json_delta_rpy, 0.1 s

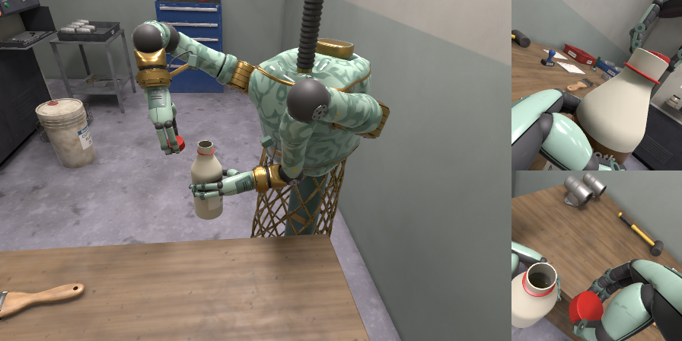R 399 -99 211, -21 -4 -98, 70 69 -18, 29, tips 14 18 104, 21 60 106, 6 59 105. L 350 -60 104, 12 -96 -25, -99 -13 0, 62, tips 12 -5 104, 17 -82 106, 4 -78 106. Camera 721 365 542, -64 -49 -59, -63 78 4

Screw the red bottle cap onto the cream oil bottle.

{"right": {"position": {"x": -11.9, "y": -7.4, "z": 1.5}, "rotation": {"roll": 0.1, "pitch": 0.8, "yaw": 0.2}, "grip": 0.18}, "left": {"position": {"x": -3.3, "y": -8.1, "z": -6.2}, "rotation": {"roll": 0.0, "pitch": 0.0, "yaw": -0.4}, "grip": 0.58}}
